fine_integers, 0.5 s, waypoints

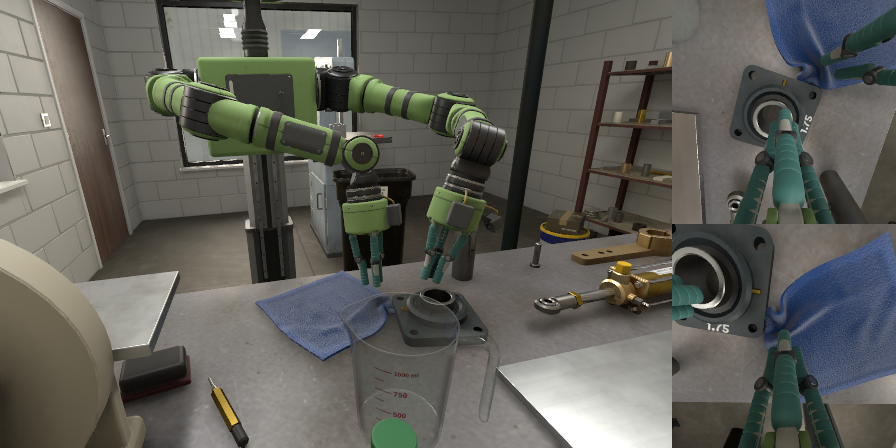R 484 163 59, 23 5 -97, 50 -86 8, 19. L 546 248 87, 2 -32 -95, -83 -54 16, 10. Camera 1049 -37 372, -92 21 -32, 24 97 -3
48394,16336,5922,29950,8180,3632,1866,54638,24807,8701,25283,-13275,2460,1047

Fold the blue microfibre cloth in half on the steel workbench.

42742,4629,5548,29095,11626,1109,3756,48174,22717,10096,28146,-8052,1799,2054
